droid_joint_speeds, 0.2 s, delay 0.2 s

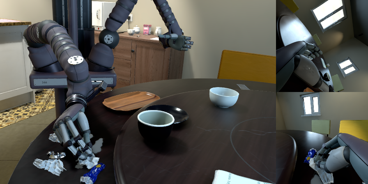R joints -21 80 -18 35 101 -25 -49, 928 22 -16, 65 31 -69, 67 -67 32, 0, tips 14 38 140, 24 43 141, 7 49 142, -9 35 61, -23 34 55. L joints 79 1 0 127 98 88 -52, 365 458 209, 76 -63 15, -64 -77 3, 114, tips 15 24 137, 21 -109 141, 4 -109 141, -13 -110 136, -28 -111 118. Torso joints 382. Camera 1516 -4 359, -91 24 -33, 24 97 5

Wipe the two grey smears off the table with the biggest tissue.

[-0.07, -0.05, -0.05, 0.12, -0.07, -0.01, 0.14, 1.00, 0.000, 0.000, 0.000, 0.000, 0.000, 0.000, 0.000, 0.000, 0.000, 0.000, 0.000, 0.000, 0.000, 0.000, 0.000, 0.00, 0.00, 0.00, 0.00, 0.00, 0.00, 0.00, 0.00, 0.000, 0.000, 0.000, 0.000, 0.000, 0.000, 0.000, 0.000, 0.000, 0.000, 0.000, 0.000, 0.000, 0.000, 0.000, 0.000]
